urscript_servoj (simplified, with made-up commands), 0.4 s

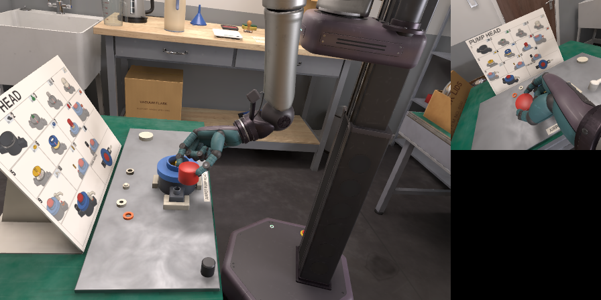R joints -62 85 3 106 35 -73 71, 345 386 121, 29 76 -58, 93 -36 0, 24, tips 15 19 124, 15 73 125, 6 44 65, -10 41 58, -21 41 52. Torso joints 880. Camera 198 975 512, 11 -87 -49, -97 -19 12
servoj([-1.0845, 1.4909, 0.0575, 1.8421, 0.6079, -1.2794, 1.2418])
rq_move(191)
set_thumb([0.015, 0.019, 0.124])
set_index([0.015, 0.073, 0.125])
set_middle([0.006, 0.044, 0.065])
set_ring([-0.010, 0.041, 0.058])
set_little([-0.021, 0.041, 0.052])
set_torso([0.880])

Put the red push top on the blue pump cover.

servoj([-0.9615, 1.5141, -0.1242, 1.9411, 0.2898, -1.3490, 1.4070])
rq_move(231)
set_thumb([0.016, 0.038, 0.120])
set_index([0.017, 0.055, 0.121])
set_middle([0.006, 0.045, 0.063])
set_ring([-0.010, 0.042, 0.056])
set_torso([0.882])
